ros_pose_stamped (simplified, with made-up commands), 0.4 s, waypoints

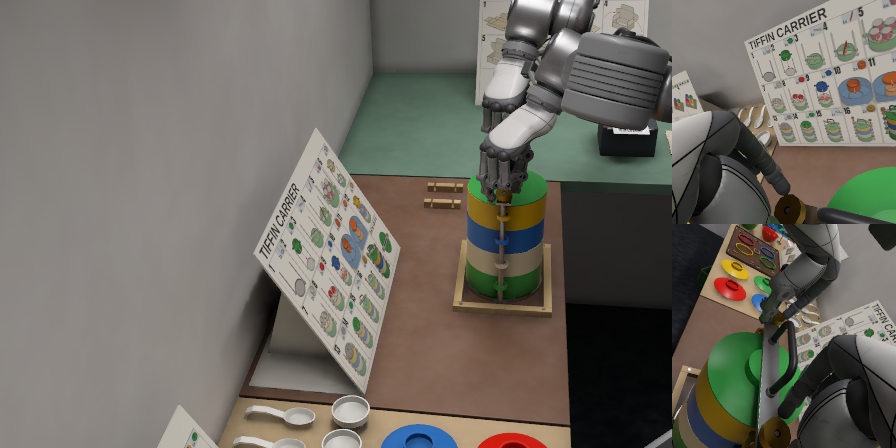R 557 -78 241, 0 0 -100, 39 92 0, 19, tips 15 26 134, 16 75 135, 7 47 80, -11 44 71. L 562 86 241, 0 0 -100, -75 -66 0, 18, tips 15 -27 134, 16 -75 135, 7 -46 79, -11 -44 71. Base. Camera 539 1319 950, 21 -82 -53, -98 -20 -7
right_pose: {position: {x: 0.5570, y: -0.0779, z: 0.2410}, orientation: {x: 0.199, y: 0.980, z: 0.002, w: 0.000}}
right_gripper: {position: 0.0185}
right_thumb: {thumb_x: 0.0145, thumb_y: 0.0261, thumb_z: 0.1342}
right_index: {index_x: 0.0164, index_y: 0.0751, index_z: 0.1353}
right_middle: {middle_x: 0.0072, middle_y: 0.0466, middle_z: 0.0799}
right_ring: {ring_x: -0.0109, ring_y: 0.0436, ring_z: 0.0711}
left_pose: {position: {x: 0.5618, y: 0.0863, z: 0.2409}, orientation: {x: -0.912, y: 0.410, z: -0.002, w: 0.000}}
left_gripper: {position: 0.0178}
left_thumb: {thumb_x: 0.0146, thumb_y: -0.0265, thumb_z: 0.1338}
left_index: {index_x: 0.0164, index_y: -0.0746, index_z: 0.1351}
left_middle: {middle_x: 0.0071, middle_y: -0.0464, middle_z: 0.0795}
left_ring: {ring_x: -0.0105, ring_y: -0.0436, ring_z: 0.0712}
base: {forward: 0.0000, left: 0.0000, turn_left: 0.000}

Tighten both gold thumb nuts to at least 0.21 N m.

right_pose: {position: {x: 0.5566, y: -0.0769, z: 0.2409}, orientation: {x: 0.200, y: 0.980, z: 0.001, w: 0.000}}
right_gripper: {position: 0.0170}
right_thumb: {thumb_x: 0.0155, thumb_y: 0.0281, thumb_z: 0.1342}
right_index: {index_x: 0.0163, index_y: 0.0748, index_z: 0.1352}
right_middle: {middle_x: 0.0071, middle_y: 0.0467, middle_z: 0.0801}
right_ring: {ring_x: -0.0110, ring_y: 0.0433, ring_z: 0.0704}
left_pose: {position: {x: 0.5621, y: 0.0873, z: 0.2405}, orientation: {x: -0.906, y: 0.422, z: -0.001, w: 0.001}}
left_thumb: {thumb_x: 0.0146, thumb_y: -0.0275, thumb_z: 0.1338}
left_index: {index_x: 0.0164, index_y: -0.0743, index_z: 0.1350}
left_middle: {middle_x: 0.0070, middle_y: -0.0467, middle_z: 0.0799}
left_ring: {ring_x: -0.0106, ring_y: -0.0436, ring_z: 0.0709}
base: {forward: -0.0001, left: -0.0002, turn_left: -0.001}
